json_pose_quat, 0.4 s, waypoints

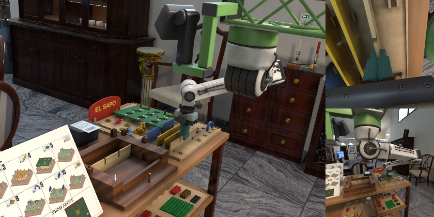R 665 -296 50, -1 0 -100, -100 0 1, 5. Base. Camera 1 1022 720, 48 -81 -35, -84 -54 8
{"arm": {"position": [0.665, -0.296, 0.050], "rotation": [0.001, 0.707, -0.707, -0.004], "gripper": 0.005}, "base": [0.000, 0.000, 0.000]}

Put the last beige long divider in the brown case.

{"arm": {"position": [0.666, -0.289, 0.093], "rotation": [0.001, 0.707, -0.707, -0.003], "gripper": 0.000}}
